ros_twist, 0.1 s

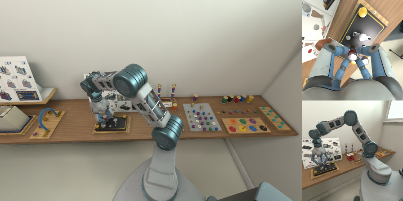R 564 -6 106, 0 0 -100, -59 81 0, 37, tips 0 -28 157, 28 0 157, 0 28 157, -28 0 157. Base. Head -43 45. Camera -1 107 743, 52 -48 -71, -68 -73 0

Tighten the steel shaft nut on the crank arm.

twist: {linear: {x: -0.001, y: -0.001, z: -0.006}, angular: {x: 0.00, y: 0.00, z: 1.93}}
gripper: {position: 0.037}
thumb: {thumb_x: 0.000, thumb_y: 0.000, thumb_z: 0.000}
index: {index_x: 0.000, index_y: 0.000, index_z: 0.000}
middle: {middle_x: 0.000, middle_y: 0.000, middle_z: 0.000}
ring: {ring_x: 0.000, ring_y: 0.000, ring_z: 0.000}
cmd_vel: {linear: {x: 0.000, y: 0.000}, angular: {z: 0.00}}
head: {pan: 0.00, tilt: 0.00}
